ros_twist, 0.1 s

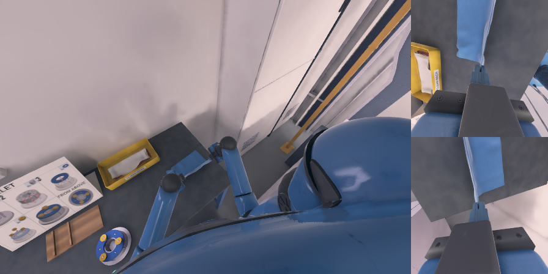R 459 -216 136, 30 20 -93, 91 24 34, 2. L 400 5 137, 36 -7 -93, -91 -24 -34, 2. Base. Camera 98 -28 906, 54 -22 -81, -38 -92 0

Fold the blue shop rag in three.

right_twist: {linear: {x: -0.012, y: -0.002, z: -0.014}, angular: {x: 0.00, y: 0.00, z: 0.00}}
right_gripper: {position: 0.002}
left_twist: {linear: {x: -0.019, y: -0.004, z: -0.014}, angular: {x: 0.00, y: 0.00, z: 0.00}}
left_gripper: {position: 0.000}
cmd_vel: {linear: {x: 0.000, y: 0.000}, angular: {z: 0.00}}
